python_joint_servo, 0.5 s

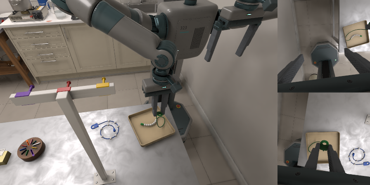R joints -38 131 36 125 -71 64 -122, 495 -315 197, 5 0 -100, -2 -100 0, 24. L joints 118 10 -79 101 -59 99 -84, 440 -47 390, 0 0 -100, 0 -100 0, 128. Torso joints 707. Camera 852 -492 695, -69 18 -70, 26 97 -1
right.servo_j([-0.668, 2.281, 0.628, 2.174, -1.244, 1.109, -2.137])
right.gripper.move(0.024)
left.servo_j([2.064, 0.181, -1.373, 1.770, -1.034, 1.731, -1.458])
left.gripper.move(0.128)
torso.move(0.707)

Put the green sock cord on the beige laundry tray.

right.servo_j([-0.762, 2.135, 0.492, 2.327, -1.522, 1.040, -2.032])
right.gripper.move(0.000)
left.servo_j([2.062, 0.184, -1.373, 1.771, -1.035, 1.731, -1.460])
